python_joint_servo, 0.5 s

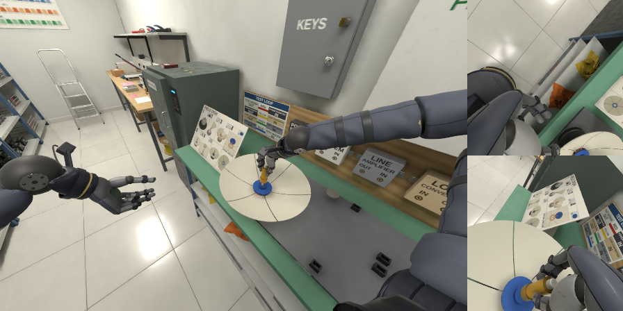R joints -40 127 27 119 70 -38 64, 525 -276 1054, 0 0 -100, 99 11 0, 17, tips 16 28 124, 24 60 125, 6 60 125, -10 43 56, -22 41 51. L joints 63 56 -52 117 -90 75 -25, 506 121 1112, 24 -92 -31, -6 -33 94, 41, tips 15 -19 125, 23 -75 126, 7 -75 125, -10 -40 66, -21 -39 60. Torso joints 745. Base. Camera 133 -26 1470, 76 -24 -61, -30 -95 0
right.servo_j([-0.695, 2.210, 0.475, 2.070, 1.217, -0.660, 1.122])
right.gripper.move(0.017)
right.move_thumb(0.016, 0.028, 0.124)
right.move_index(0.024, 0.060, 0.125)
right.move_middle(0.006, 0.060, 0.125)
right.move_ring(-0.010, 0.043, 0.056)
right.move_little(-0.022, 0.041, 0.051)
left.servo_j([1.096, 0.974, -0.904, 2.041, -1.573, 1.308, -0.439])
left.gripper.move(0.041)
left.move_thumb(0.015, -0.019, 0.125)
left.move_index(0.023, -0.075, 0.126)
left.move_middle(0.007, -0.075, 0.125)
left.move_ring(-0.010, -0.040, 0.066)
left.move_little(-0.021, -0.039, 0.060)
torso.move(0.745)
base.move(0.000, 0.000, 0.000)

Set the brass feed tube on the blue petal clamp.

right.servo_j([-0.733, 2.212, 0.481, 2.077, 1.134, -0.661, 1.185])
right.gripper.move(0.002)
right.move_thumb(0.017, 0.047, 0.119)
right.move_index(0.022, 0.052, 0.122)
right.move_middle(0.005, 0.049, 0.121)
right.move_ring(-0.011, 0.043, 0.056)
right.move_little(-0.021, 0.041, 0.051)
left.move_thumb(0.015, -0.018, 0.125)
left.move_ring(-0.010, -0.041, 0.066)
left.move_little(-0.021, -0.039, 0.059)
